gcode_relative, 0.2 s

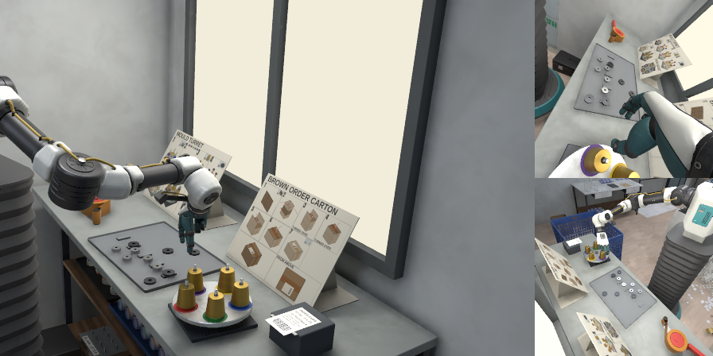R 376 -470 164, 0 0 -100, 54 84 0, 48, tips 15 15 125, 24 78 126, 6 78 126, -10 40 66, -22 39 60. Base. Camera -594 -1502 827, 74 59 -31, 64 -77 7

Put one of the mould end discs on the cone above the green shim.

G91 G1 X5.0 Y9.9 Z1.3 A0.0 B0.0 C-0.4 S47.8
